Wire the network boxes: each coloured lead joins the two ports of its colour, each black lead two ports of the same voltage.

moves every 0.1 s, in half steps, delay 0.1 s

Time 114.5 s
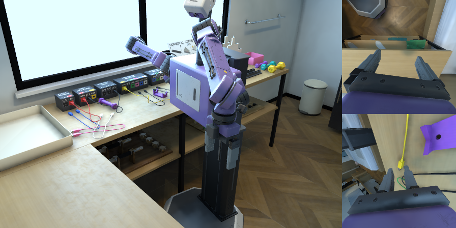C527 R509693712546577456446563555030e445608676 L538638440500600500552500414094e531560521

R504498492534498530500
R504496492534500530500
R506494494534500530500
R504494495533500529500
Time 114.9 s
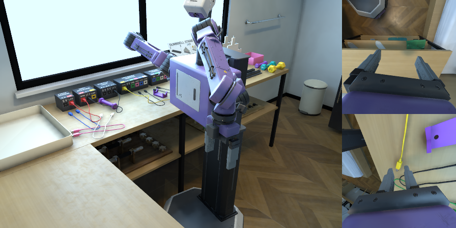C527 R510692710530592474436540565030e444601672 L538638440500600500552500414094e531560521

R504494495533498529500
R501494494533498529500
R503492493532498527500
R502494496526500521500
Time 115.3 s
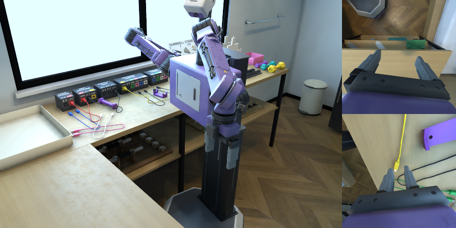C527 R510691709512599493430514570030e446594670 L538638440500600500552500414094e531560521

R503496498519500514500
R502498499
hold
hold
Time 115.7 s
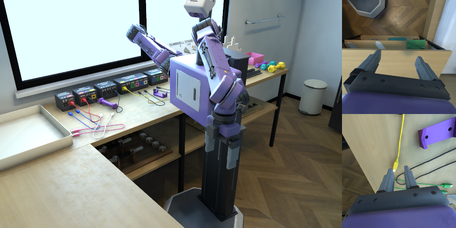C527 R511691709504600504430500571030e448591670 L538638440500600500552500414094e531560521

hold
R502502499499508503494
R503504498499518503500
R507510496498534504500
R508512495498546504500e507512517
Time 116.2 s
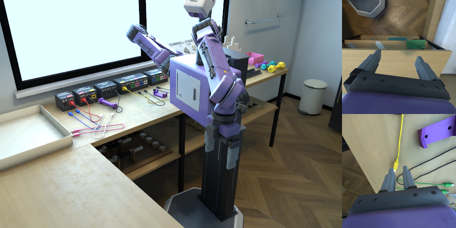C527 R511691709503600503433500574024e449591670 L538638440500600500552500414094e531560520

R510516493496554505500
R510518493496554505500
R508530495498542504500
R505540497499528503500
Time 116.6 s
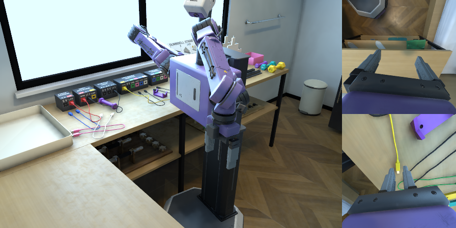C527 R512693708501600501457500590024e450592674 L538638440500600500552500414094e531560520

R503544498
R501538497
hold
R500510500500500500476
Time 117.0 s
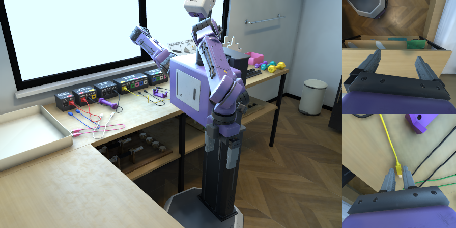C527 R513700707500600500469500595024e452596678 L538638440500600500552500414094e531560520

hold
hold
hold
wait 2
R500484500
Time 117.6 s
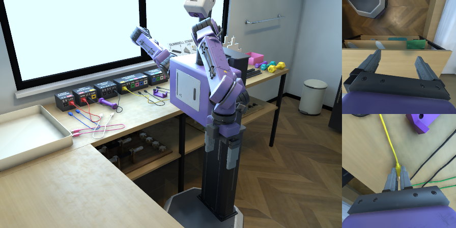C527 R513702707500600500469500595013e453596679 L538638440500600500552500414094e531560520

R500462500
R500426500
R500396500
R500376500
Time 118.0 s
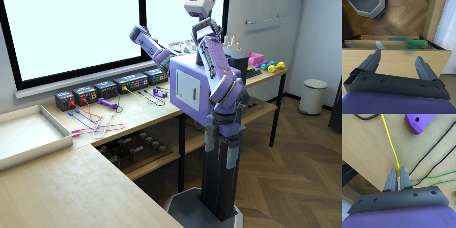C527 R513694707500600500469500595013e451593676 L538638440500600500552500414094e531560520

R500368500500498500500e478464440
R494370506500492500500e480470444
R485384514500480500500e484476451
R469442532500458500500e493484471
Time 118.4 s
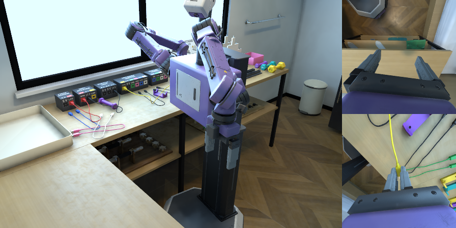C527 R513671708500600501467499594013e448586665 L538638440500600500552500414094e531560520

R454506547501438502500e499498496
R437558553503424505500e504506509
R427570553507420507500e505506511
R414550540510422512500e504492495
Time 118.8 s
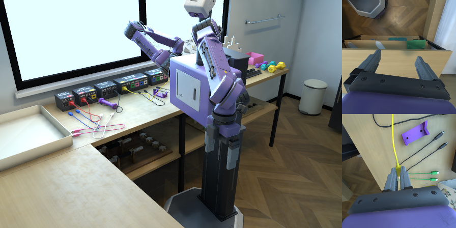C527 R504672715498600501435498576013e447585662 L538638440500600500552500414094e531560520

R403520528515428519500e503478479
R393484513516434525500
R388460501514440529500
R386444494512442533500
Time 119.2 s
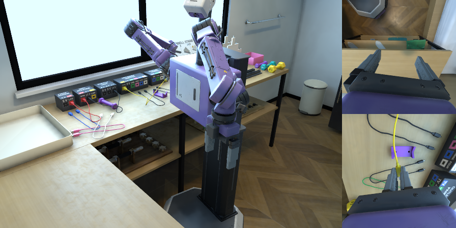C527 R487675720485599506410484540013e448582660 L538638440500600500552500414094e531560521

R384440487509444535500e527450454
R390444479506444534500e530454461
R398450464504444536500e533458466
R406462444500444536500e537458473
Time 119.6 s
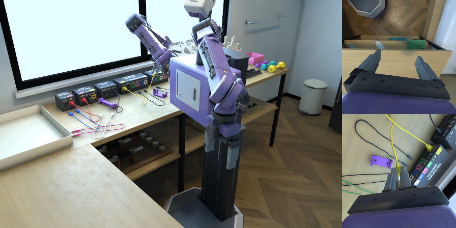C527 R467665717465593503407464507013e452574651 L538638440500600500552500414094e531560521

R417472425497446535500e541460475
R429484406493446536500e540464481
R438494387490446535500e525478484
R447502375487446535500e512488485
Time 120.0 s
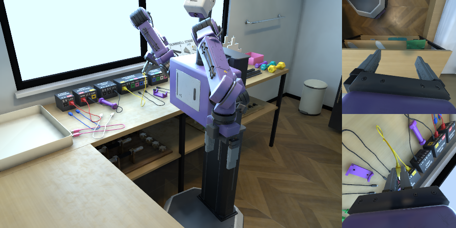C527 R453660703447584486419445478013e458567646 L538638440500600500552500414094e531560521

R451508367484448534500e505494489
R453508366480446532500e497500492
R455504369479446530500e496502498
R457494399481448522500e494504502
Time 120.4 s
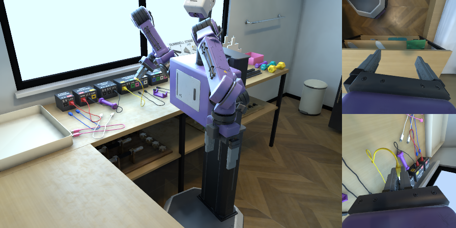C527 R444661680440570461442429461013e460565644 L538638440500600500552500414094e531560520

R461492433485452517500e484512505
R474518467489468509500e472526523
R487554487e463540541
R498580497e461548554
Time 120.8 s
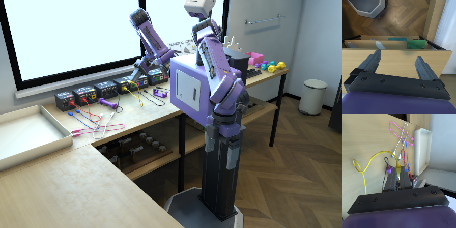C527 R438662669447561440460420454013e457567644 L538638440500600500552500414094e531560520

R501588502500500500500
R503590501
R502588499
R502590499
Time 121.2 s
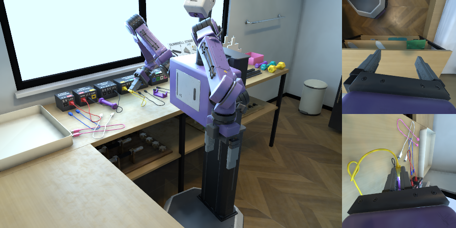C527 R438678669447560439461420455013e450576654 L538638440500600500552500414094e531560520

R501588502e478562550
R501586502
R501580502
R500562500
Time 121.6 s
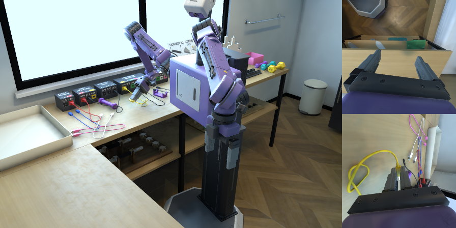C527 R438693669447560439461420455013e447587664 L538638440500600500552500414094e531560520

R500542500502500499510
R500520500502500499505
R502508499
hold
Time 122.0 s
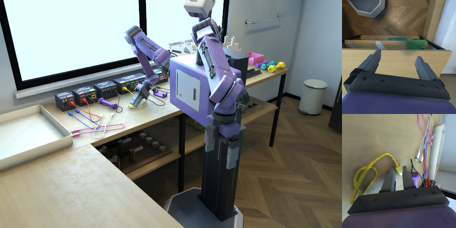C527 R438700669447560440461420455018e446593669 L538638440500600500552500414094e531560520

hold
hold
R501500502
R506500506
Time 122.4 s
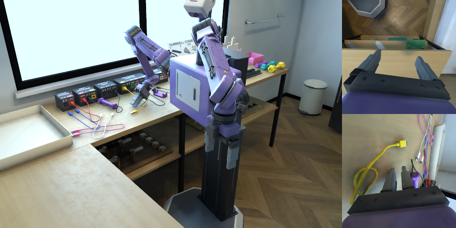C527 R438700669448560440460420454018e446593669 L538638440500600500552500414094e531560520

R512496514
R515484516
R515468516
R511460510507500493500
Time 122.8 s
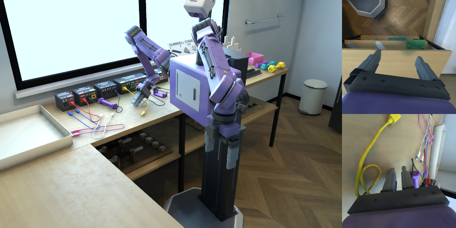C527 R440699671448560440460420454018e446593669 L538638440500600500552500414094e531560520

R505460504516500487500
R499472498525500479500e472458410
R496486493530502476512
R495496492533502474500
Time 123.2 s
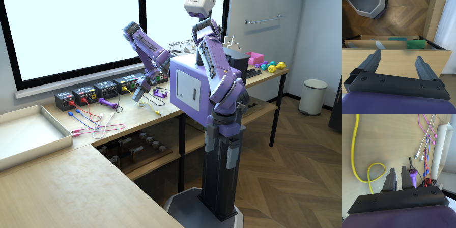C527 R441693672453570447454429447018e445586660 L538638440500600500552500414094e531560521

R496500491533502474500
R497498492535500473500
R497496492534500471500
R497496492534500471500e490504372
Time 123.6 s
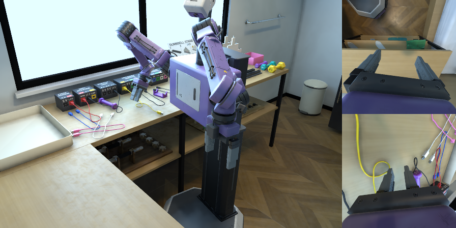C527 R440693670465586464444450434030e440582641 L538638440500600500552500414094e531560521

R497496492533502474500e497512371
R497496492533502474500
R496494493533502474500
R496494493533500474500
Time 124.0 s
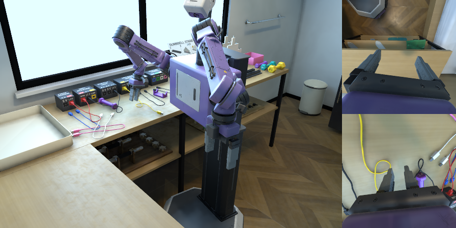C527 R440692669480597483437474427030e440584618 L538638440500600500552500414094e531560521

R497492495531500475500
R498494497525500479500
R498496497517500486500
R499498498
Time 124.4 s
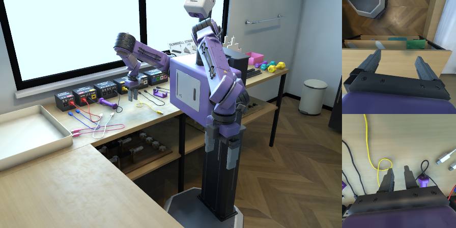C527 R439691668494600501434497425030e444588599 L538638440500600500552500414094e531560521

R500498500503500498500
hold
R500500500
hold
R500498500
R498484501500498500500e504500492
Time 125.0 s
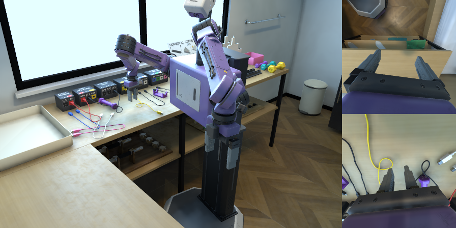C527 R439690668496600504434500425030e445589596 L538638440500600500552500414094e531560521

R492474505500492500500
R470484517500470500500
R448504522500446500500
R432510502501430502500e486516507
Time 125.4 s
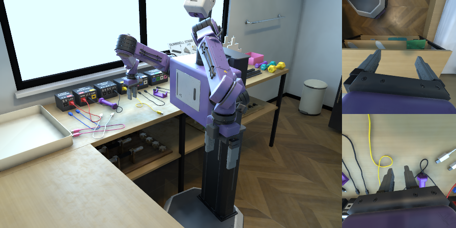C527 R438687668496600503439500421030e446589595 L538638440500600500552500414094e531560520

R428504471502422503500e506512480
R429492443502420506500e525504457
R432484430502418506500e533498455
R433482427500418507500e531496460
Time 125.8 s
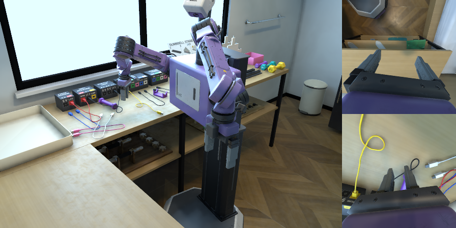C527 R425688666493600501480500402030e445591594 L538638440500600500552500414094e531560520

R434484428499418506500e529496467
R438488431498420504500e525484484
R448488431498420504500e527464504
R461488433496420505500e527442523
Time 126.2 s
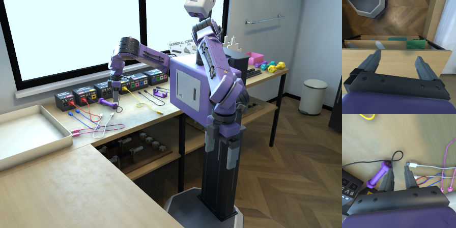C527 R414686653490599497529500404030e451590588 L538638440500600500552500414094e531560520

R473490434496420505500e527440530
R490494437496420505500e527444530
R504498437496420505500e529448529
R518498440495418503500e529454526
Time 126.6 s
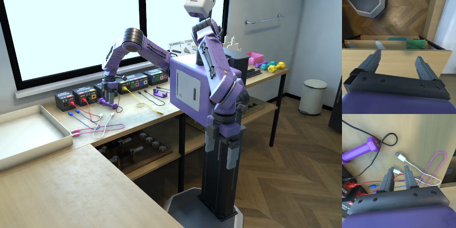C527 R409684641491599490571500430030e456581592 L538638440500600500552500414094e531560520

R525500440497418502500e528458527
R529500443496418501500e526464526
R529500443496420501500e524472515
R530500444494420499500
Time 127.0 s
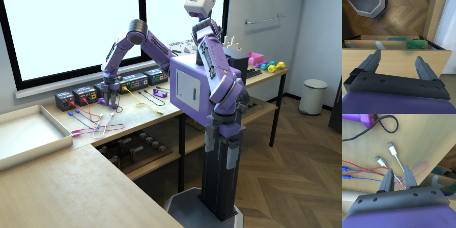C527 R413684630495599485596500472030e461573596 L538638440500600500552500414094e531560520

R530500444496420501500e520478513
R524500446494418499500
R515496450494418499500
R500492457496420498500
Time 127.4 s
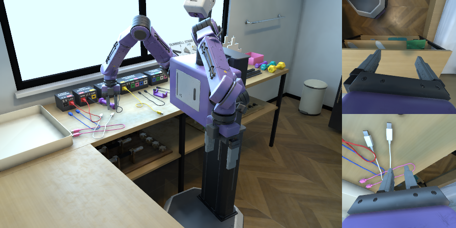C527 R418684620504598482598500521030e464569599 L538638440500600500552500414094e531560520

R488488463497426499500e500494514
R482488473499440498500e497496517
R483490482499458498500e494498513
R490492492500476500500
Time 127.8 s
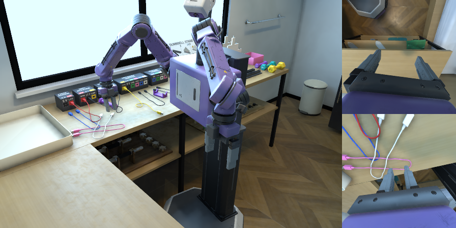C527 R417682613513598484578500563030e464568600 L538638440500600500552500414094e531560520

hold
hold
hold
hold
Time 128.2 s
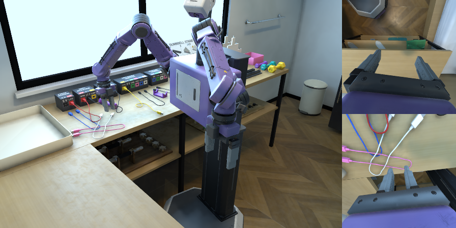C527 R416681612515598486571500571030e464568601 L538638440500600500552500414094e531560521

B500500505
B500500519
R499500498 L503500501 B500500538
B500500551
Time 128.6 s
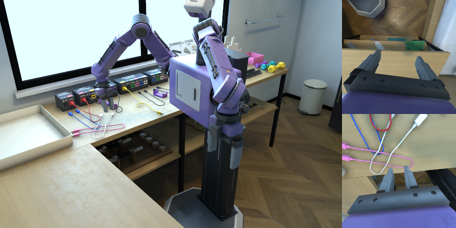C527 R415682609515598486569500573030e464568599 L543638440500600500554500416094e532560520

L505502497 B500500552
R501500497 B500500542
B500500524
R498502504 B497500507
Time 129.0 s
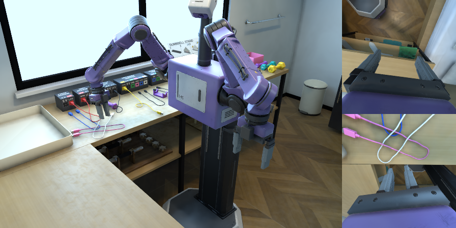C527 R414681590517598489558500581030e463568588 L563638441500600500565500424094e541560519

L495498503 B488500498
R501500504 B477500498
B466500499
R508494504 B456500499
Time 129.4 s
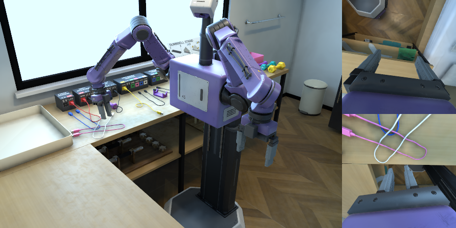C527 R417682594517598489558499581030e466568590 L567638445501600500565500424094e545560522

B447500499
B440500499
B435500500
B432500500
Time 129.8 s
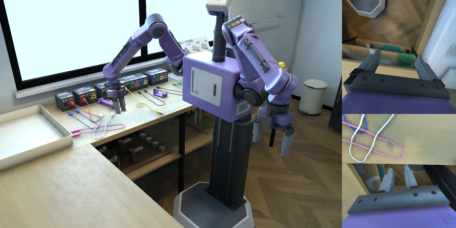C527 R435682609517598488558500581030e482568604 L584638459500600500565500424094e561560535

B429500500
B429500499
B431500499
B435500499
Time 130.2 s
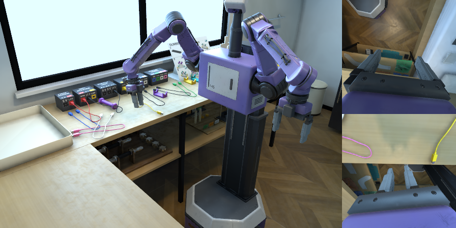C527 R457681628517598488558500581030e503568623 L606638479500600500565500424094e583560554

B439500499
B446500500
B455500500
B465500500
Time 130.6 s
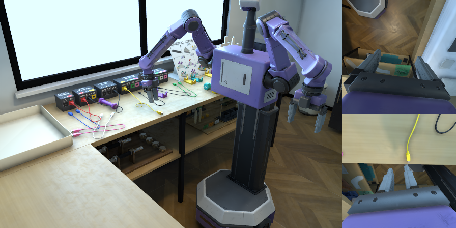C527 R475681644517598488559500581030e522568639 L624638495500600500565500424094e602560571

B476500500
B487500500
hold
hold
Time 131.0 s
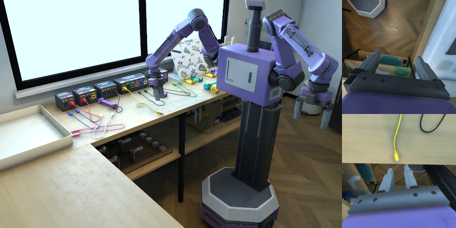C527 R482681650516598488559500581030e531568646 L631638500500600500565500424094e610560578

hold
hold
hold
R502516499
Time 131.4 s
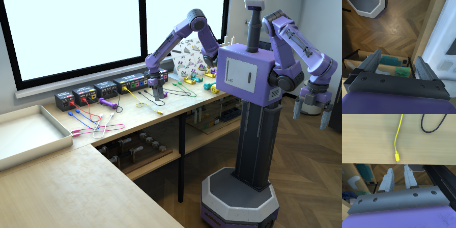C527 R482682650517598488559500581030e531568646 L630638500500600500565500424094e610560578

R501534497
R499548496
R499546496
R501530497498500501500
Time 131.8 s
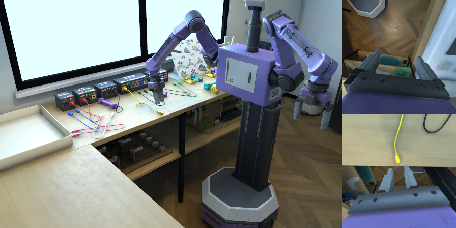C527 R482687649517598488558500581030e528570646 L630638500500600500565500424094e610560578

R502514499
hold
hold
hold
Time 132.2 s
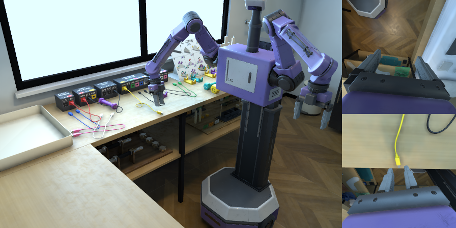C527 R482690649517598488559500581030e525571646 L630638500500600500565500424094e610560578

R497510502502500503496
R495524503507502507500e498514479
R497542502508502509500e491524475
R497552499507502507500e483528478
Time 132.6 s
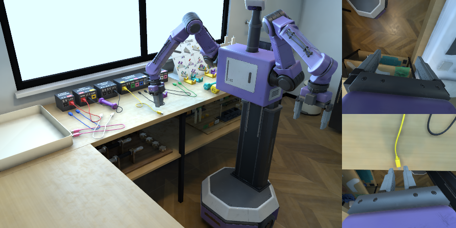C527 R481693649514598490559500581026e525572645 L630638500500600500565500424094e610560578

R499552498e476526489
R499542498e478522495
R500526500
hold
